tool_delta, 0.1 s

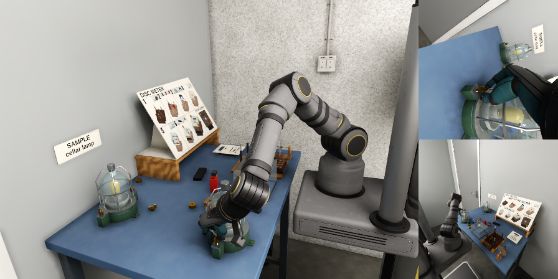R -11 472 591, 15 93 33, -91 0 41, 2, tips 13 28 105, 14 49 106, 6 37 56. Base. Camera 532, -2 33 94, 100 6 0

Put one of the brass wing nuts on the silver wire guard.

R502500506500500500498t501506499i501495498m500500500 B500500500
